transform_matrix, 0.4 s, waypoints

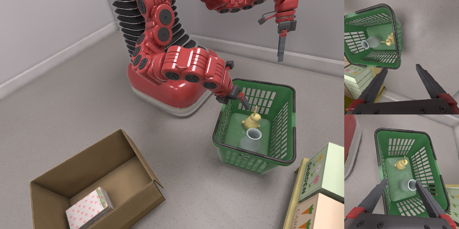R 506 -200 283, 22 47 -86, 97 -1 24, 80. L 552 115 333, 27 -25 -93, -23 92 -31, 80. Camera 655 -677 795, -49 44 -75, 77 62 -14
right matrix: -0.099 0.971 0.216 0.506 0.884 -0.014 0.467 -0.200 0.457 0.238 -0.857 0.283; gripper: 0.080
left matrix: -0.935 -0.232 0.268 0.552 -0.300 0.921 -0.249 0.115 -0.189 -0.313 -0.931 0.333; gripper: 0.080

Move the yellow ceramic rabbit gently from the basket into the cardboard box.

right matrix: 0.149 0.966 0.209 0.549 0.844 -0.235 0.482 -0.107 0.515 0.105 -0.851 0.242
left matrix: -0.921 -0.223 0.320 0.560 -0.317 0.905 -0.283 0.153 -0.227 -0.362 -0.904 0.349
